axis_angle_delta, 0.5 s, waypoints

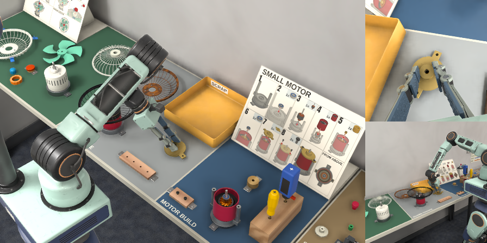R 506 117 37, 34 -49 -80, -82 -58 1, 30. Base. Camera -314 -905 1418, 46 55 -70, 76 -65 -1

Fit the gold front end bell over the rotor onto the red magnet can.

position: 0.0 -0.3 1.8; rotation: 0.66 0.19 0.73 0.7; gripper: 0.0
base: 0.0 0.0 0.0
